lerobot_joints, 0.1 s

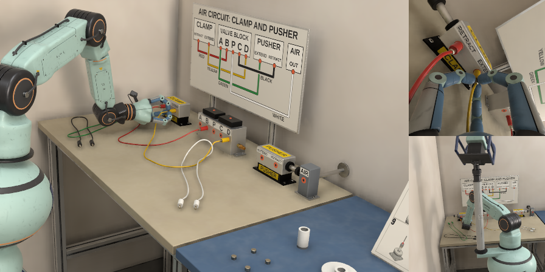R joints -36 62 93 40 -72 44, 632 300 51, 99 -4 -10, 1 -87 49, 7, tips 0 -12 133, 9 5 133, -11 6 134. Torso joints 278. Base. Camera -369 -1399 671, 53 78 -34, 83 -55 4
{"j1.pos": -35.7, "j2.pos": 61.6, "j3.pos": 92.7, "j4.pos": 40.4, "j5.pos": -72.0, "j6.pos": 44.3, "grip.pos": 5, "thumb_x.pos": 0.0, "thumb_y.pos": -12.0, "thumb_z.pos": 133.4, "index_x.pos": 9.3, "index_y.pos": 5.2, "index_z.pos": 133.2, "middle_x.pos": -10.9, "middle_y.pos": 5.8, "middle_z.pos": 133.8, "t1.pos": 278.1, "forward.pos": 0.0, "left.pos": 0.0, "turn_left.pos": 0.0}

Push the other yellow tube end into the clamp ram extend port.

{"j1.pos": -35.8, "j2.pos": 61.6, "j3.pos": 92.7, "j4.pos": 40.5, "j5.pos": -71.9, "j6.pos": 44.2, "grip.pos": 7, "thumb_x.pos": 0.0, "thumb_y.pos": -19.0, "thumb_z.pos": 133.3, "index_x.pos": 15.3, "index_y.pos": 9.2, "index_z.pos": 132.2, "middle_x.pos": -15.9, "middle_y.pos": 8.8, "middle_z.pos": 131.8, "t1.pos": 278.1, "forward.pos": 0.2, "left.pos": 0.0, "turn_left.pos": 0.0}
